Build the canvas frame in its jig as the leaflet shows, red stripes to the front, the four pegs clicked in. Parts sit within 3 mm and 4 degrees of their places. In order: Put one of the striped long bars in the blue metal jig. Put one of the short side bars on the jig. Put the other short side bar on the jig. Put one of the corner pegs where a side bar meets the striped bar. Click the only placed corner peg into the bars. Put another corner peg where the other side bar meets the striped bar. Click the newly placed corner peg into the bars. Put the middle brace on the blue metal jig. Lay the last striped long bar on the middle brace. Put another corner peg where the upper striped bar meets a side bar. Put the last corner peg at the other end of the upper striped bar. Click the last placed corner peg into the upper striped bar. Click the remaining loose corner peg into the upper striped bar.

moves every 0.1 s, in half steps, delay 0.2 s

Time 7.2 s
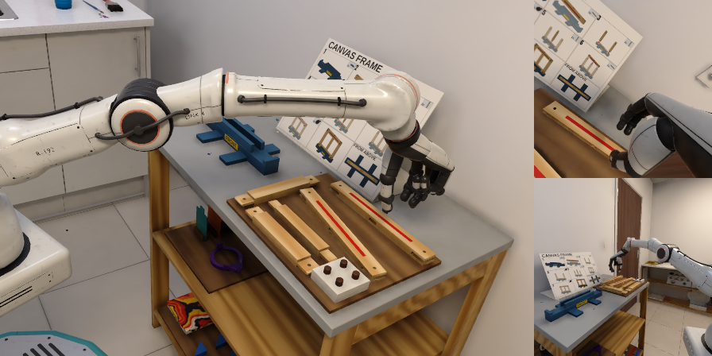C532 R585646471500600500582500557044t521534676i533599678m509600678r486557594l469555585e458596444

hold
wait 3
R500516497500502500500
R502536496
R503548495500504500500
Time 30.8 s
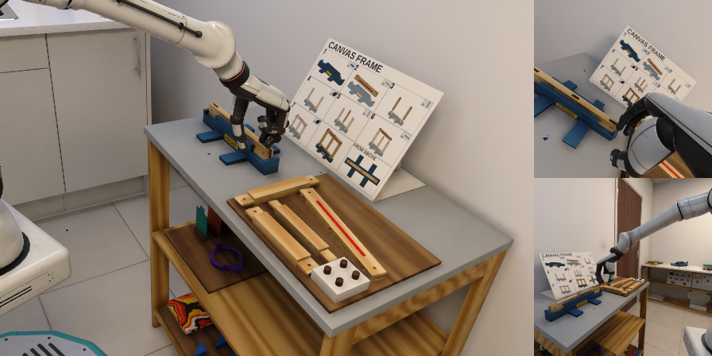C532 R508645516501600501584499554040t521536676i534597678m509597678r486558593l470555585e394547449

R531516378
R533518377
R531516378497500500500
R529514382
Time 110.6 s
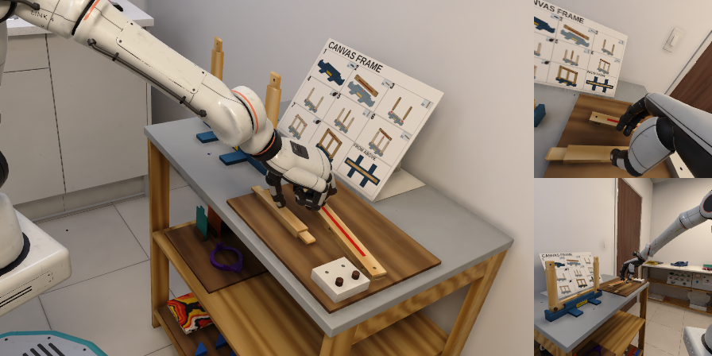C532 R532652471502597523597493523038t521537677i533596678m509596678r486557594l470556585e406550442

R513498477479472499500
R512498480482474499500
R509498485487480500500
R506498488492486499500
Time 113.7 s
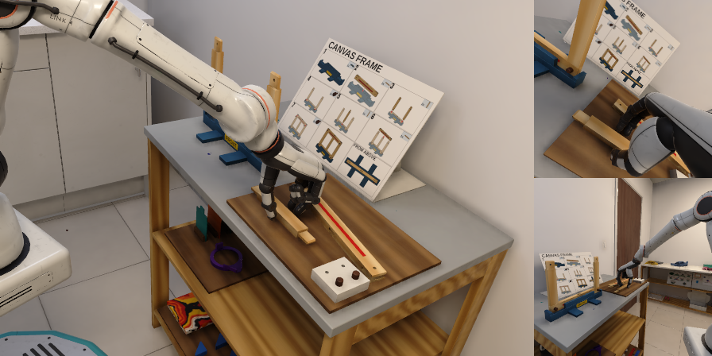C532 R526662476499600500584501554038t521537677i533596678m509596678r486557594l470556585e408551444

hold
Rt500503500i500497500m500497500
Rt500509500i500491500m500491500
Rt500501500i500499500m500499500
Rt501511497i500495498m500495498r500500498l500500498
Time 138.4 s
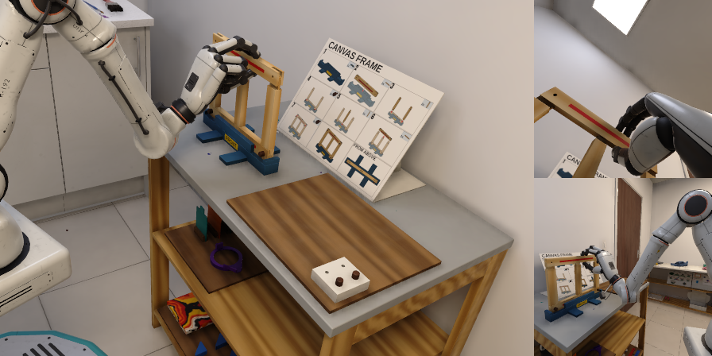C532 R499608549583496556497400497027t521542676i533590678m509591678r486561580l469560572e408556471

R499508498
R499504498
hold
hold
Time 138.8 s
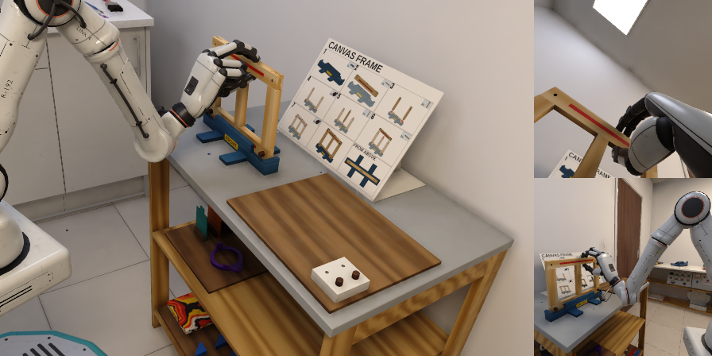C532 R499610549583496556497400497027t521542676i533591678m509591678r486561580l469560572e410557472

Rt505537486m499480491
hold
Rt502519494i499490497m499489496
Rt499500500i500499500m500499500
Rt500499500i500501500m500501500
Rt500499500i500502500m500501500
Rt500499500i500502500m500502500
Rt500498500i500502500m500502500
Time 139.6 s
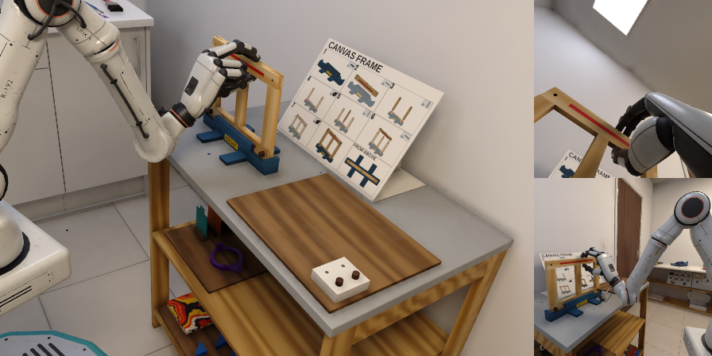C532 R499610549583496556497400497032t521540676i534593678m509593678r486561580l469560572e410557472

Rt500494500i500505499m500505499r500499502l501497503
Rt500495500r500497509l500498504
Ri500503500r500499507l501497508
Rr500499504l501499505
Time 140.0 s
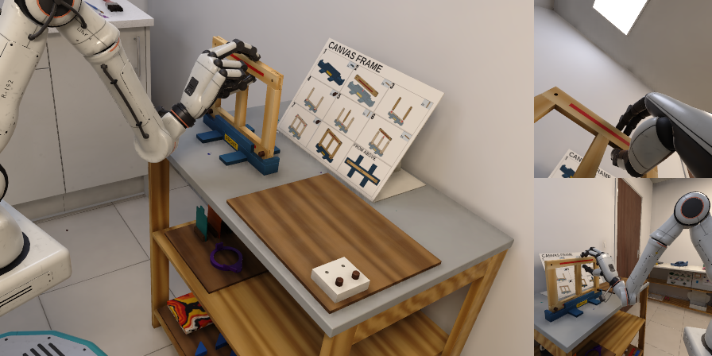C532 R499610549583496556497400497041t521535676i534598677m509598678r486559583l469557575e410557472

Rr500500503
Ri500499500m500499500l500500502
Rt501500501r500500503l500500502
Rr500500503l500500502
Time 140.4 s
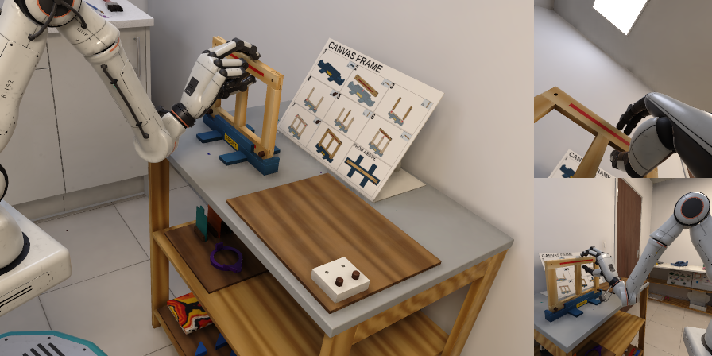C532 R499610549583496556497400497043t520535676i534599678m509599678r486558588l469556580e410557472

Rr500500503l501500502
R496498495l501500502
R490498490r500499502
R482500486l500499501
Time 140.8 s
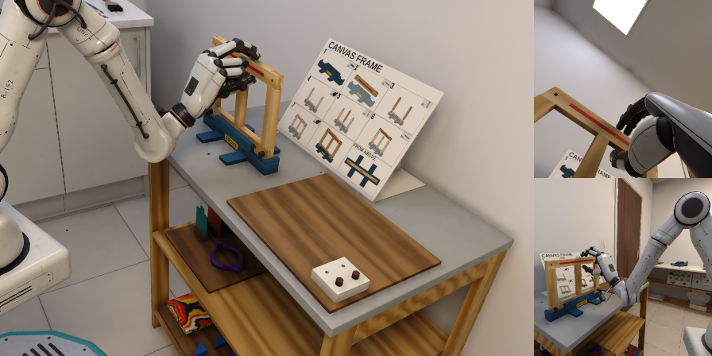C532 R499610549583496556497400497042t521535677i534598678m509598677r486558592l470556583e410557472

R474500483
R470496478
R467492475
R469488476
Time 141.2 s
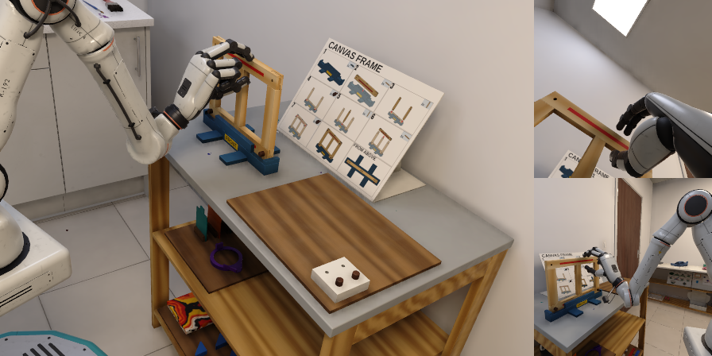C532 R494610546583497556498400497042t521535677i534598678m509598677r486557594l469555584e407555470

R471482480
R478484485
hold
hold
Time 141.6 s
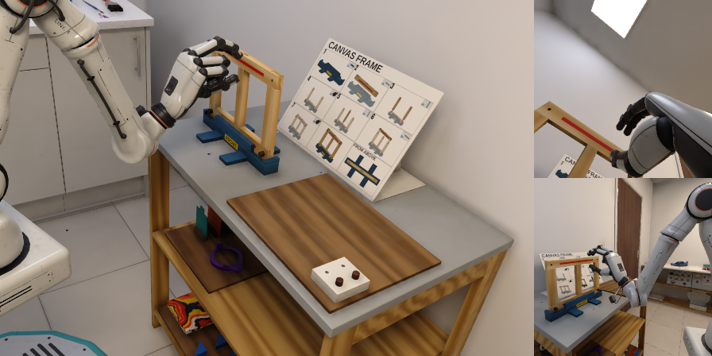C532 R488607541583496556498400497042t521535677i534598678m509598677r486557594l469555584e402552466

hold
hold
Rt500499500i500503501
Rt500488502i498515503m499489495
Rt499471503i495532503m498470469
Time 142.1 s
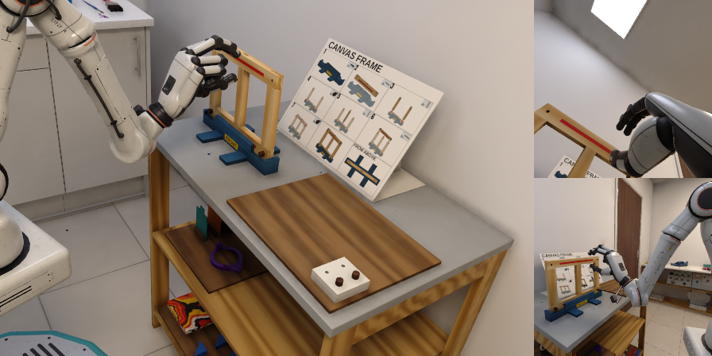C532 R488607541583496556497400497042t521535677i534598678m509598677r486557594l469555584e402552466

Rt500460500i493541499m499468447
Rt501465496i493534495m503481443
Rt501478495i493518495m502494462
Rm500499484
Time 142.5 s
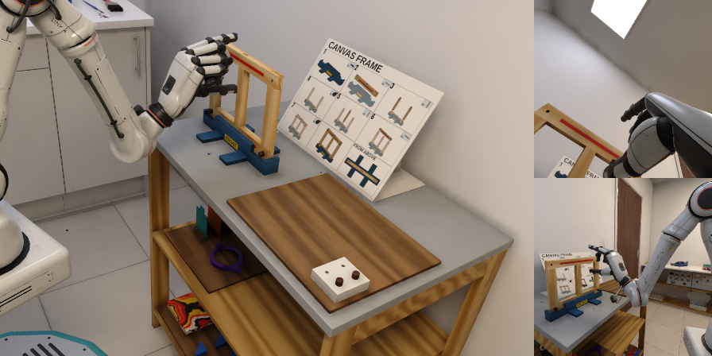C532 R488607541583496556497400497087t521495678i527642679m508564624r486557594l469555584e402552466

Rm500498493
Ri499500500m500499497
hold
hold
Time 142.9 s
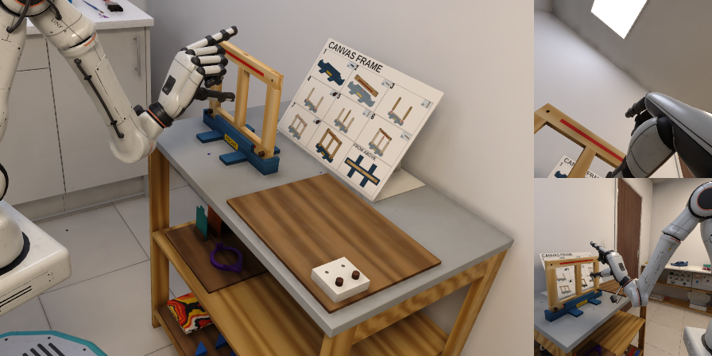C532 R488607541583496556497400497099t521485675i522649676m509562606r486557594l469555584e402552466

hold
R508504484497500502500t500508502i500498501
R518508468494500502500t500514502i500493502
R528512455491502502500t500517501i500489501
R531516450490502503500t500512500i500488501
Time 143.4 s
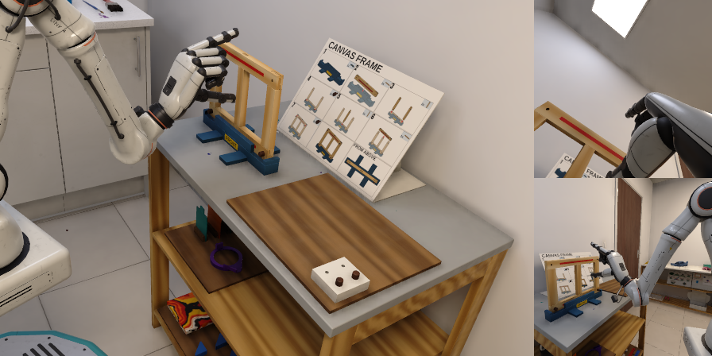C532 R490608538583498556498400500090t522492677i522645677m509562606r486557594l469555584e403552464

R534518443488502504500t500510500i500488500
R537520440487502506500t500512500i500488500
R537522440487502506500t500514500i500488500
R536522439487502506500t500511500i500488500
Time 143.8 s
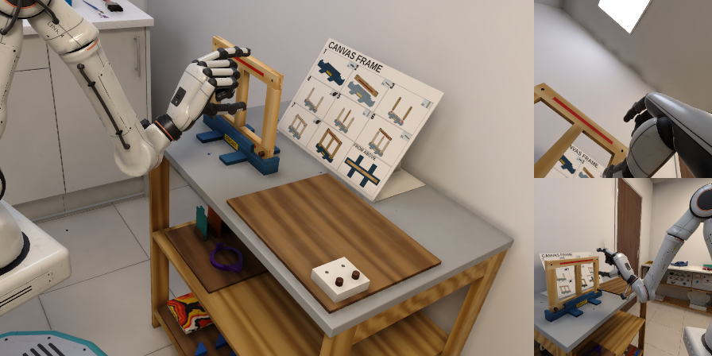C532 R498613527584505554501400509066t522508677i522629678m509562606r486557594l469555584e404551458

R536520439487502506500t500509496i500488499
R536520439485504504500t500508491i500488493
R537522440485504504500t500509484i500488485
R535522441485502504500t500506487i501488481
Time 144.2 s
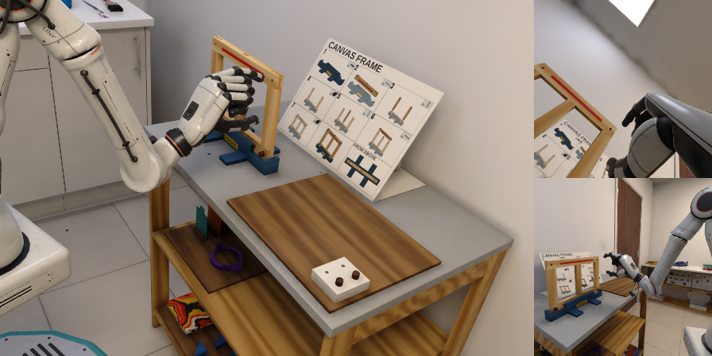C532 R505618515584513553504402518046t522521675i522614677m509562606r486557594l469555584e406551453

R537520440484502505500t501504491i502490486
R537520440484504505500t502507493i502490494
R535520441482502504500t502512495i501491499
R535520441481502502500i500494499
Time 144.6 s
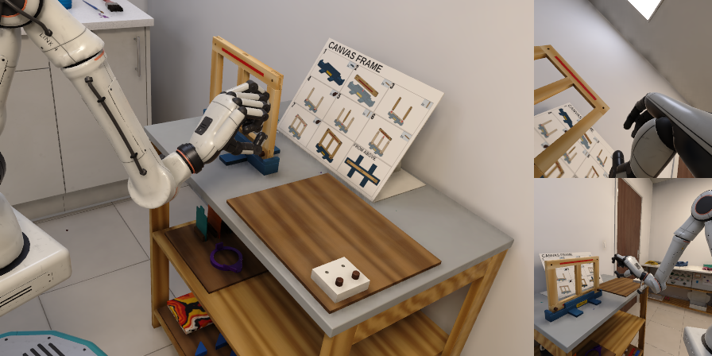C532 R514624500584522549507405530027t523531658i524597657m509562606r486557594l469555584e409551446

R537520440481502502500i501495500
R535522441481502502500t500503499
R535520441480500503500i500497500
R537520440478500502500t500502500
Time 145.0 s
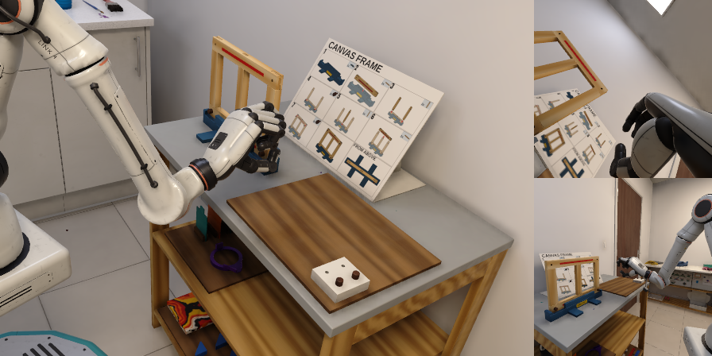C532 R523629487584529545508410543013t524541655i525590657m509561605r486557594l469555584e412552441

R537520440477500500500t500499500
R537520443476500501500t500501500i500497499m500500499r500500499
R537520443474498500500t500502500i500499500m500501500r499500500
R535520441474498500500t500502499i500498499
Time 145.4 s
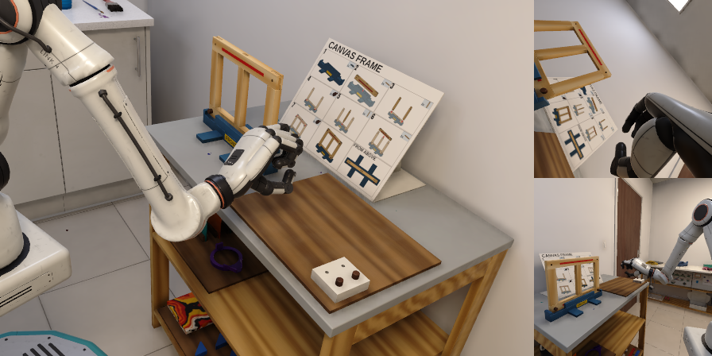C532 R530634476584535541507418556012t524542655i525589657m509561605r486557594l469555584e414553436

R535520441473498501500t500502500i500501500m500500501r500500501
R535520441470498501500t500501500
R535520441469498499500
R535520441468496498500
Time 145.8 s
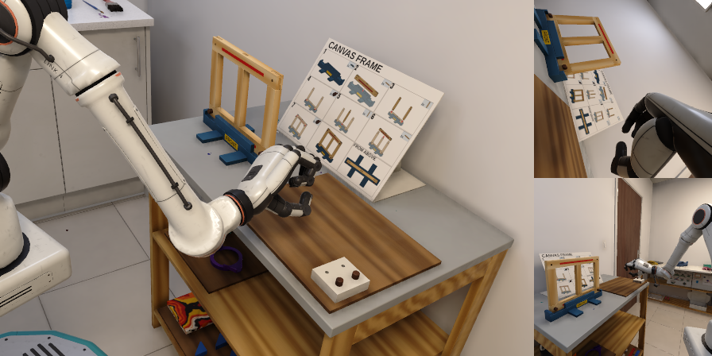C532 R540640461583544535505432574009t524545654i525589657m509562605r486557594l469555584e419556430

R535520444468496498500
R537520443468496498500
R537520443466496499500
R535522441466496499500
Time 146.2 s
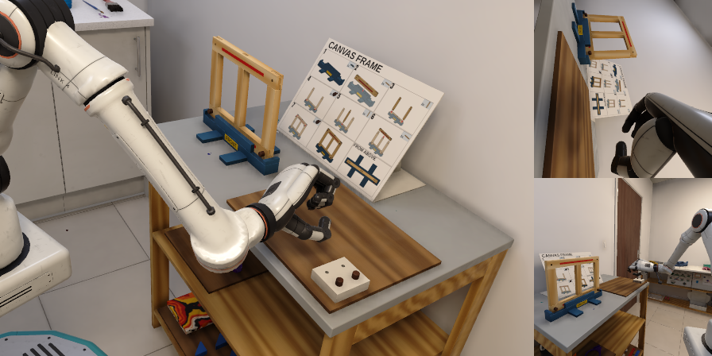C532 R548645448583549527500452588009t524545655i525589657m509562606r486557594l469555584e423559425

R535520444465496497500
R533520446465496497500
R530516451468496498500
R525514457470498498500
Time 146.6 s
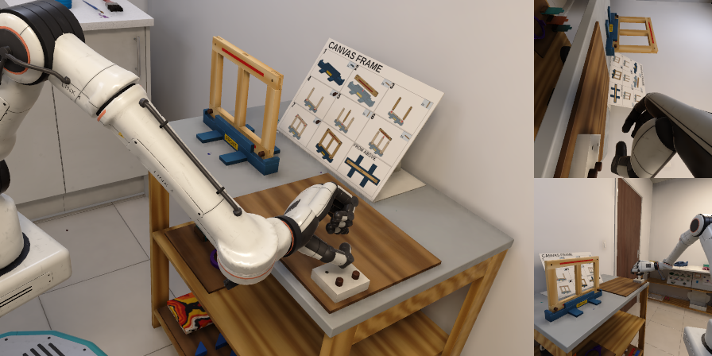C532 R556650437583552519495473596009t524545655i525589657m509562606r486557594l469555584e426562422

R516508472479498499500
R511504481486500498500
hold
R499498498
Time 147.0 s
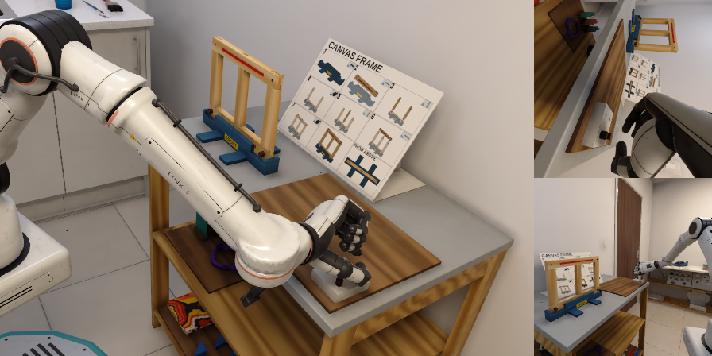C532 R561654427584553511492493599009t524545655i525589657m509562606r486557594l469555584e429565420

hold
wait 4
R498498504
hold
R498498504
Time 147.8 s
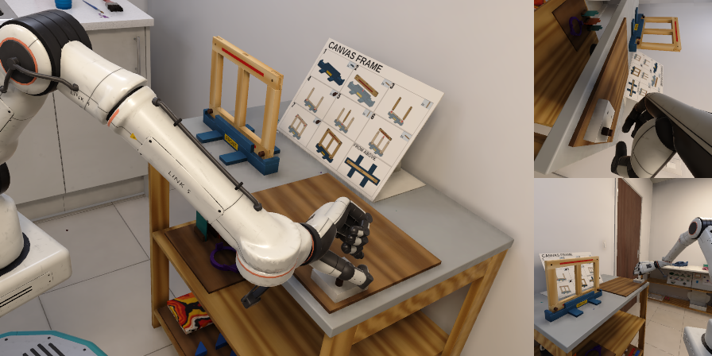C532 R561654427584553510493494600009t524545655i525589657m509562606r486557594l469555584e429565421

hold
hold
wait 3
R497510500
R497522500498498501500
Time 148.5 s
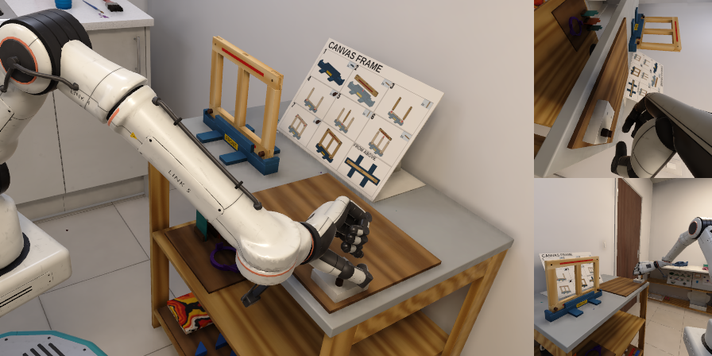C532 R561654428584553510493493600009t524545655i525589657m509562606r486557594l469555584e429565421

R498528501
R498526501
R498520501
R497512500
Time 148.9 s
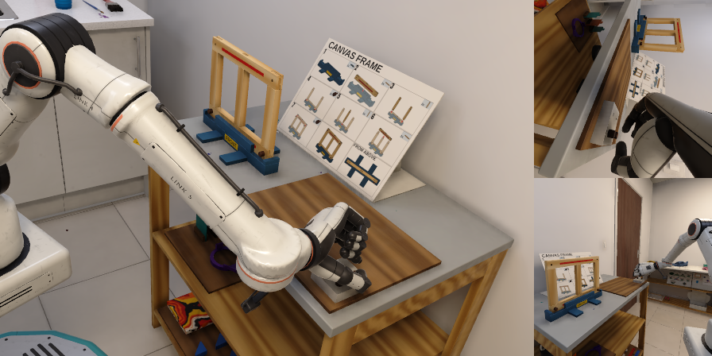C532 R561659428584554510492494599009t524545655i525589657m509562606r486557594l469555584e431567420

hold
R498504501
Rt502502501i500497500
R498502501t502504501i501495500
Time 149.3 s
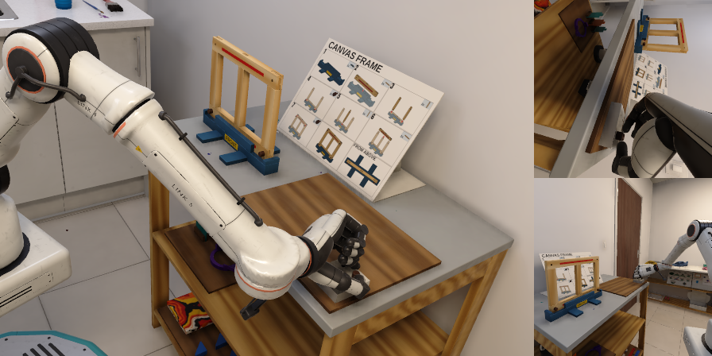C532 R561661427584554510492494599009t523545654i525589657m509562606r486557594l469555584e432567420

hold
Rt502503500i501495500
Rt502503500i500495500
Ri500495500
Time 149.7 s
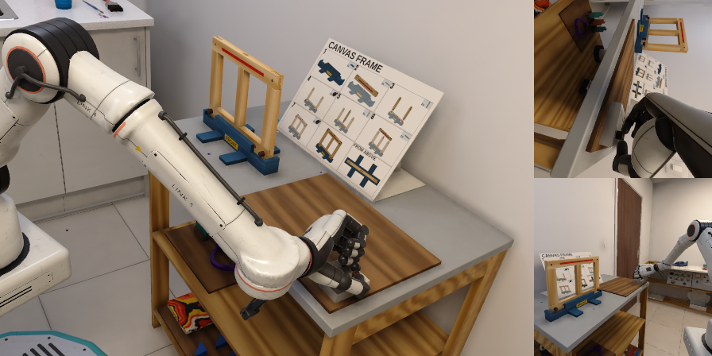C532 R561661427584554510492494600004t523548655i526585657m509561605r486557594l469555584e432567420

Rt501503500i500495500
Rt501501499i500498498r500500499
Rt502503498i501496497m500500497r500500497l501501497
Rt502506497i501493496m500499495r500500496l501501496
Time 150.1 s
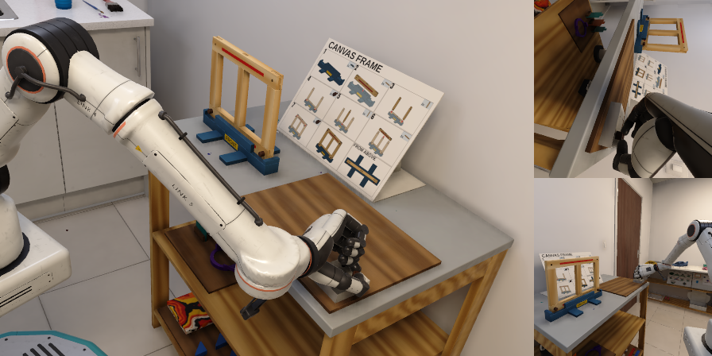C532 R561661427584554510492494599001t523549655i525581658m509561605r486557594l469555584e432567420

Rr500500496
Rt502507497i501493497m500500495r500500496l501501496
Rm500500495r500500496
Rt502507498r500501496l501501497
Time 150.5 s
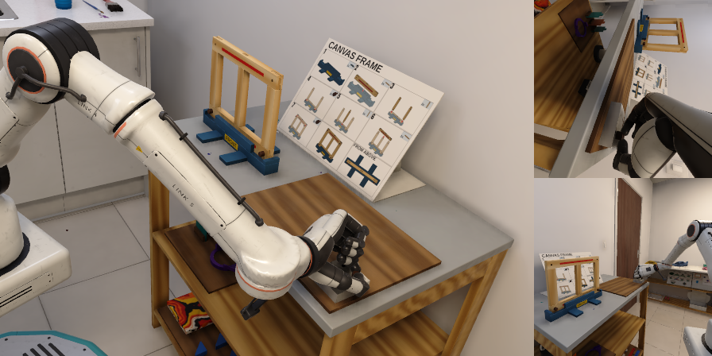C532 R561661427584554510492494599000t523550654i526580656m509561600r486557589l470556580e432567420

Rm500500496r500501496l500501497
Rt502508497i502492496m500500496r500501496l500501497
R498494501t502510496i502490495m500500496r499501496l500501497
R497482502m500501496r499501497l500501497
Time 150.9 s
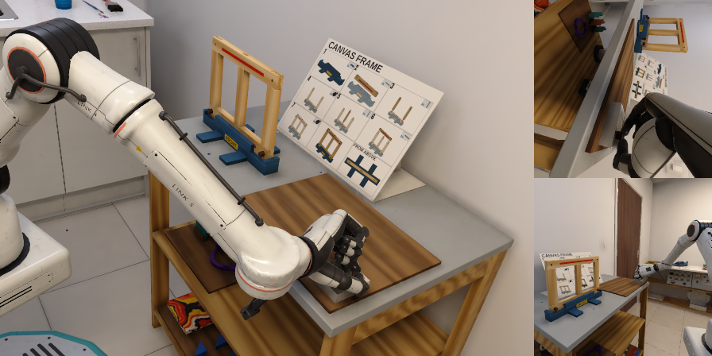C532 R561661427584554510492494599000t523550654i526580656m509561594r486558584l470558576e432567420

R497468502t501509497i501491496r499501497
R497460502500502500500t501505499i501494498m500502498r500502498l500501498
R493464513504506505500t501504499i501496499m500502498
R485470530507510509500i501495498r500502499
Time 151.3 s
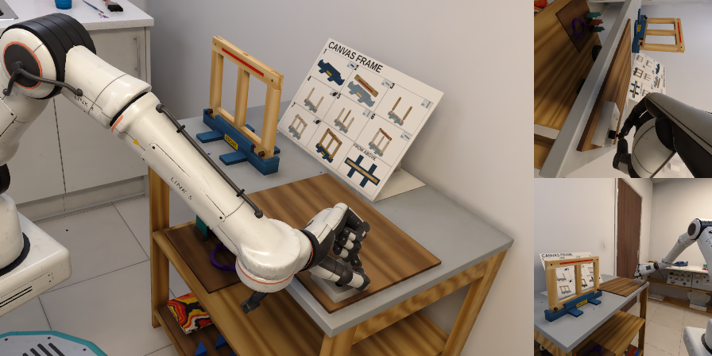C532 R561655428584554510493494600000t523551654i526580656m509562590r486559580l469559573e429565421

R474468551510518515500
R466464570513528520500t502506497i501493496
R454464590520536525500t501508497i501492496
R443466602524540527500t501509496
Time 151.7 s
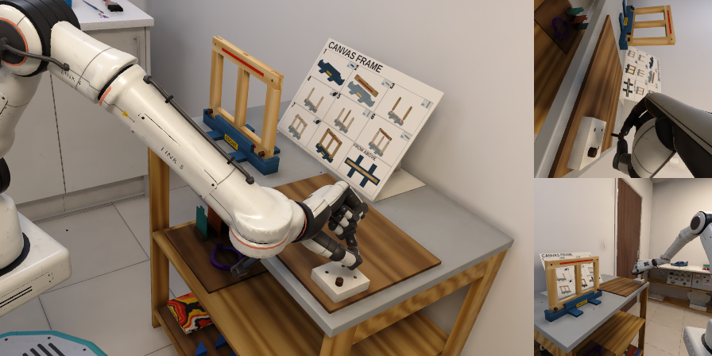C532 R556649437578563503507486599001t524550654i526580657m509564589r486561579l469560572e420557428

R437466604524542527500i502491495
R438468602524542524500t502511496i502490495
R441468600525540521500
R443470599524542517500
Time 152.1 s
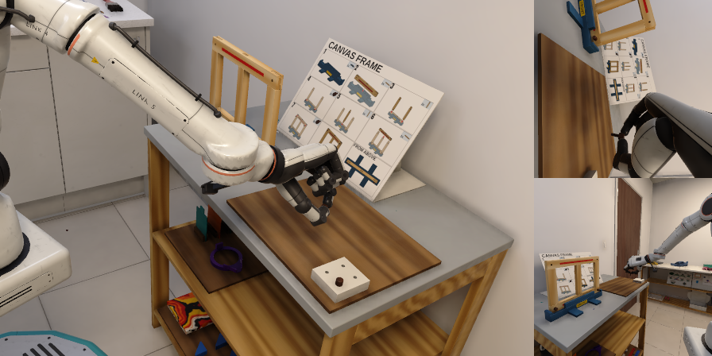C532 R543643459563578493542474587000t523551654i526580656m509564589r486561579l469560572e401548439

R450472588518542514500
R452474584514540512500
R455474579512540508500
R454476577511540507500
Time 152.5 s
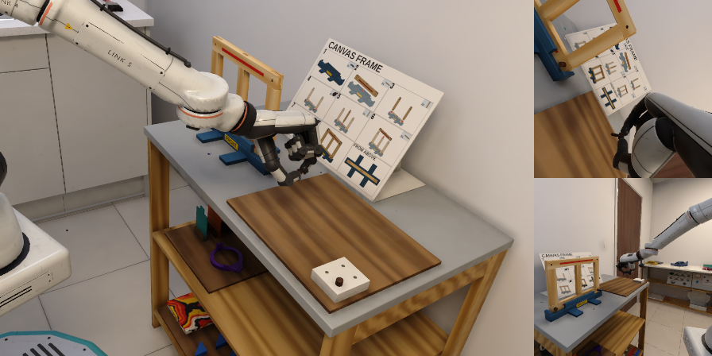C532 R531638479549586487570470564000t524551654i526580656m509564589r486561579l469560572e386546443

R449476581515538506500
R446474586519538505500
R444474590526538507500
R440472596531538506500
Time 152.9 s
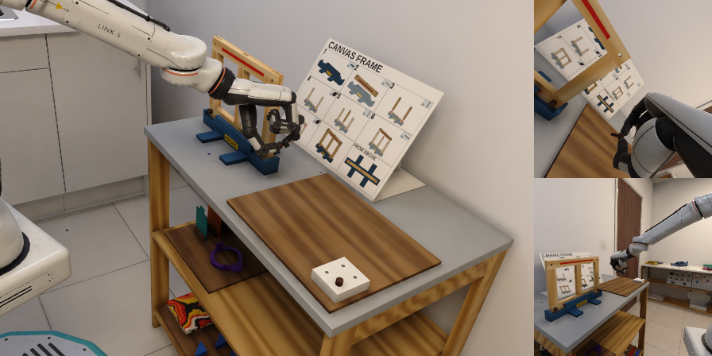C532 R521633494542589483586468540000t523551654i526580656m509564589r486561579l469560572e382545443

R440472596534538504500
R439474597535538505500
R440474598535538505500
R442474597535538505500
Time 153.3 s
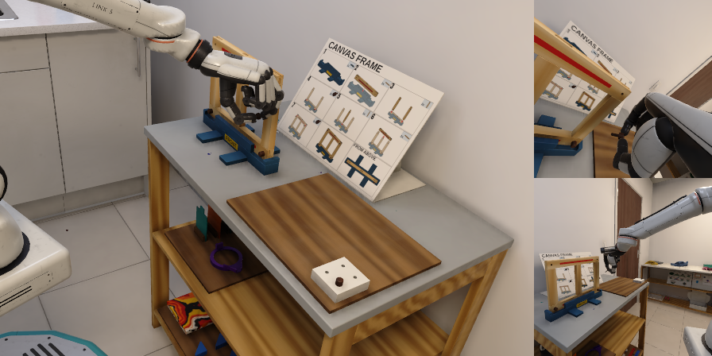C532 R507627515536593494593465505000t523551654i526580656m509564589r486561579l469560572e381545444

R440474598535540505500
R439476597535540505500
R439476600535540505500
R439476600535540505500
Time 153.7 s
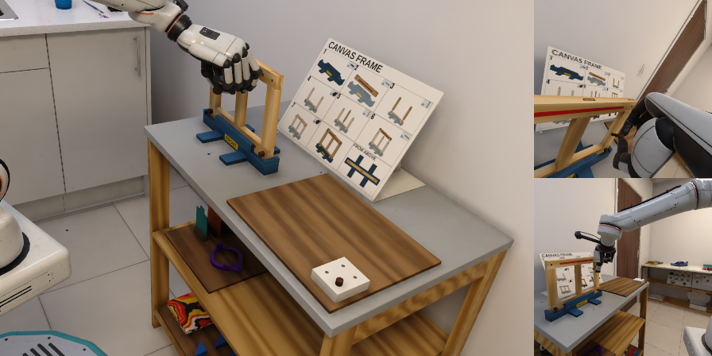C532 R493621537534594509590471467000t523551654i526580656m509564589r486561579l469560572e384546451

R439478597535540505500
R437480598535540505500
R443482596535538505500
R451486587532536505500
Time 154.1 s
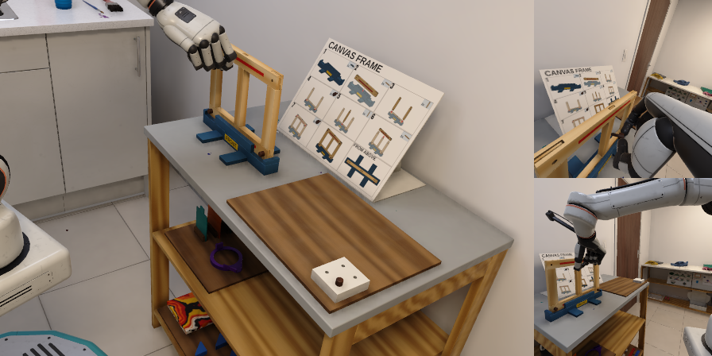C532 R477615562538589524572488431000t523551654i526580656m509564589r486561579l469560572e388550470

R462490574527530505500
R473496557521520504500
R492498535512512503500
R504498518507504502500
